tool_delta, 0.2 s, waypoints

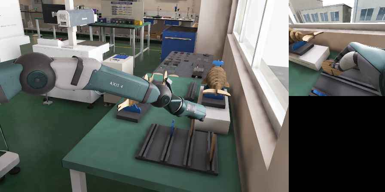R 207 418 775, 19 72 67, 96 0 -27, 0, tips 15 38 125, 16 55 126, 6 44 68. Base. Camera 541, 1 40 92, 100 -3 0

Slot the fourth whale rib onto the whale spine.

R531500468500500500500t501507498i501493498m500500497 B500500500
